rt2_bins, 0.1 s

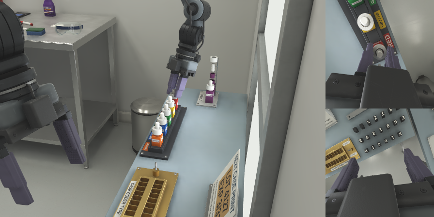R 380 -274 271, 34 -1 -94, 0 -100 0, 94. L 219 432 82, -11 -33 -94, -95 32 0, 27. Base. Camera 713 -544 586, -43 78 -46, 87 49 1

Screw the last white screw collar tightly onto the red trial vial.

0 128 128 128 128 128 128 0 128 128 128 128 128 86 214 128 128 128
